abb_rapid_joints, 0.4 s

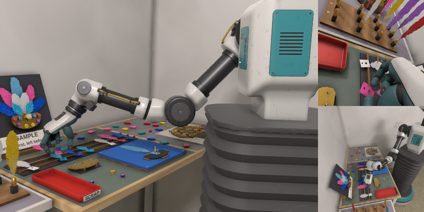R joints 38 -7 71 11 -73 -28, 627 -120 43, 0 0 -100, 86 51 0, 8, tips 18 30 107, 18 63 108, 6 44 63, -10 42 56, -22 42 51. Torso joints 356. Base. Camera 280 866 391, 2 -98 -18, -100 -3 4
MoveAbsJ [37.7,-6.8,70.6,11.5,-73.5,-28.3], vmax, fine, tool0;
g_MoveTo 8.3;
Set_thumb [18.2,30.1,106.7];
Set_index [18.2,62.5,108.3];
Set_middle [6.3,44.3,63.1];
Set_ring [-10.2,41.6,56.4];
Set_little [-21.8,41.7,51.0];
Set_torso [356.2];
Set_base [0.0,0.0,0.0];

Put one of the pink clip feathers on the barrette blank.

MoveAbsJ [23.1,-1.2,97.2,21.4,-88.9,-33.2], vmax, fine, tool0;
g_MoveTo 0.0;
Set_thumb [18.7,35.8,104.4];
Set_index [19.2,55.7,105.3];
Set_middle [6.3,44.4,62.7];
Set_ring [-10.2,43.6,55.4];
Set_little [-21.4,41.8,50.5];
